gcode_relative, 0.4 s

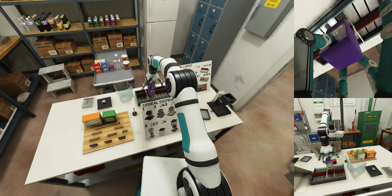R 747 200 183, 9 3 -100, 94 32 9, 57, tips 0 -37 146, 89 -29 146, 21 29 146, -22 29 146, -89 -29 145. Base. Camera 22 193 854, 65 4 -76, 7 -100 0

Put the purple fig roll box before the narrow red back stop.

G91 G1 X0.4 Y-1.5 Z-3.6 A-0.1 B0.5 C-0.1 S41.7
